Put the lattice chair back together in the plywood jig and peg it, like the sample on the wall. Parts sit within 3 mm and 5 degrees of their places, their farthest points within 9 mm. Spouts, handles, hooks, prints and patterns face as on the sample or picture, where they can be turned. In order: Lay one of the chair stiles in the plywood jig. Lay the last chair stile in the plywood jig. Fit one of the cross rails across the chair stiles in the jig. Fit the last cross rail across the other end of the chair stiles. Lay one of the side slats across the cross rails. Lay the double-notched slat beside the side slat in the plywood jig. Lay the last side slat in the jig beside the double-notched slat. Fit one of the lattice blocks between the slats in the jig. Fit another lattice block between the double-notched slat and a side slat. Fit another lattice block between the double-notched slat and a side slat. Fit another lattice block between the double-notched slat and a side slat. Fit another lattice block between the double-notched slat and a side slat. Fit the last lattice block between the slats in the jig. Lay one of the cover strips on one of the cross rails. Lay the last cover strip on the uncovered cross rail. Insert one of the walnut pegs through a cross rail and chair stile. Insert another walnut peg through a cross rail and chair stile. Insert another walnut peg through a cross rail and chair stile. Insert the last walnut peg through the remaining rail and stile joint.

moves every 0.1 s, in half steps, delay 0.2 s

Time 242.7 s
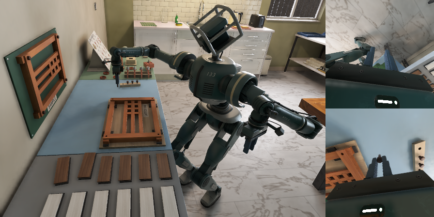C530 R426656587500600500488500599015e483611638 L595650421500600500419500442028e660628437

R493502398498500500500e448524442
R494502404e454516441
R495508424
R496518450
R497520476
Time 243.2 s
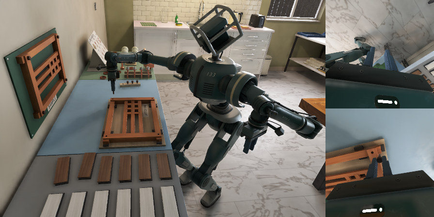C530 R424656564499600500488500599015e470618622 L595650420500600500419500442028e660628437

R499518492
hold
hold
hold
R500500500
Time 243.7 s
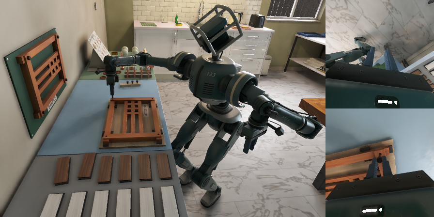C530 R424660561499600500488500599015e469619620 L595650421500600500419500442028e660628437

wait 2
R500506500
R500510502
R500512502
R500512500
R500512500
R500516500
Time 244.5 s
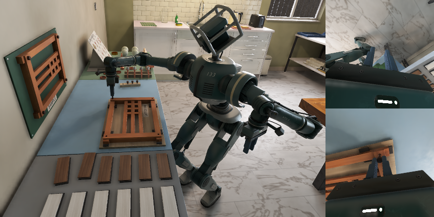C530 R424662561499600500488500599015e469619620 L595650421500600500419500442028e660628437

R500526500502500498500
R502534500
R502528500
R502520500
hold
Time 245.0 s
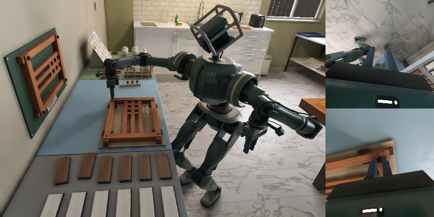C530 R424665561499600500489500599015e469620621 L595650421499600500419500442028e660628437

hold
R502522500
R502530500
R500532500
R500528500
R502516500
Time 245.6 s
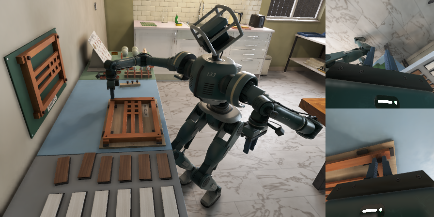C530 R424668561499600500489500599015e469621621 L595650421499600500419500442028e660628437

R502510500
R502508500
hold
hold
R502508500500500498510
R502508500500500498509
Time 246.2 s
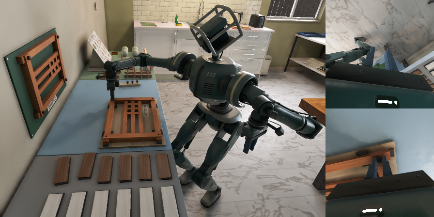C530 R424668561499600500488500599015e469621621 L595650421500600500419500442028e660628437

hold
hold
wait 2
R500490500
R498474502
R496458513
